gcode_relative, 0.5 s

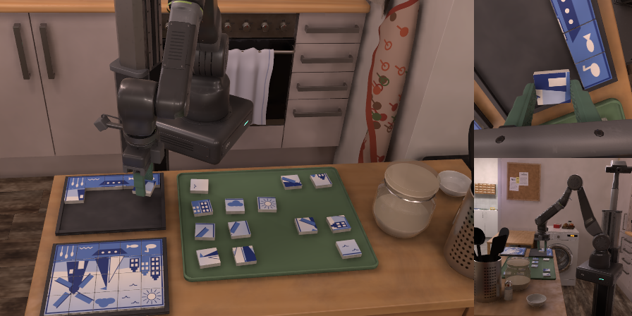R 131 -432 54, -2 4 -100, -24 97 4, 41. Base. Camera 659 -1194 825, -30 74 -60, 91 41 6

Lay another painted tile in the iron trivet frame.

G91 G1 X-87.5 Y-43.1 Z-9.8 A0.9 B-0.8 C16.3 S36.3
